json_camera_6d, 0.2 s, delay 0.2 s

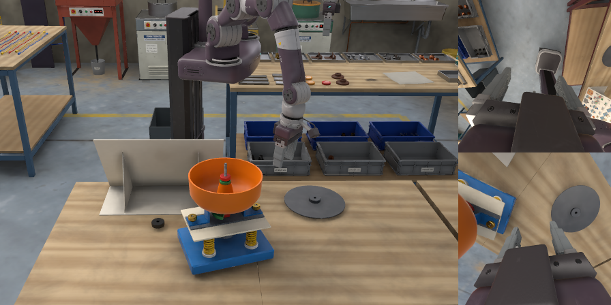R 171 20 1481, -11 87 49, 58 -34 74, 62. L 421 -527 2037, -2 89 45, -22 43 -87, 94. Base. Camera 914, 2 -89 -45
{"right": {"position": [0.171, 0.020, 1.481], "rotation": [-0.806, -0.368, 0.463, 0.581, -0.341, 0.739], "gripper": 0.062}, "left": {"position": [0.421, -0.527, 2.037], "rotation": [0.974, 0.116, -0.192, -0.224, 0.435, -0.872], "gripper": 0.094}, "base": [0.000, 0.000, 0.000]}

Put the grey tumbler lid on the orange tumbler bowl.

{"right": {"position": [0.227, 0.055, 1.553], "rotation": [-0.911, -0.303, 0.279, 0.387, -0.399, 0.831], "gripper": 0.062}, "left": {"position": [0.421, -0.527, 2.037], "rotation": [0.975, 0.114, -0.193, -0.224, 0.434, -0.873], "gripper": 0.094}, "base": [0.000, 0.000, 0.000]}
